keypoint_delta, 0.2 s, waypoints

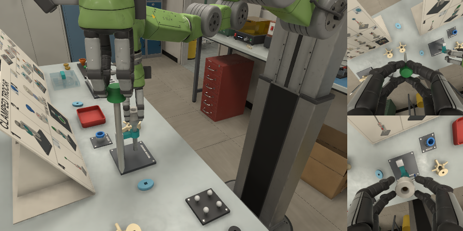R -104 360 611, 0 100 0, -19 0 98, 42, tips 18 -29 146, 18 29 147, -18 28 146, -18 -29 146. L -84 163 347, 0 100 0, -7 0 100, 1, tips 19 10 145, 18 -7 145, -18 -5 145, -18 6 146. Base. Camera 1389, 2 52 86, 100 -4 0

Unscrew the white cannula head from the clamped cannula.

R500500500468499499533499503t500500500i500500499m500501500r500500500 L500500500501499495500499504t499495498i500511495m500510495r500489495 B500500500
